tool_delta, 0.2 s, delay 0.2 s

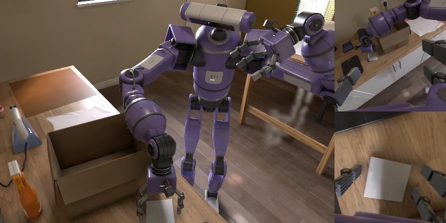R -24 752 509, -3 97 -25, -99 -6 -10, 116. L 259 355 787, -80 58 -15, -19 0 98, 128. Camera 778, 0 56 83, 100 0 0

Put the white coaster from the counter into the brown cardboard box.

R497499508500500500494 L500500500
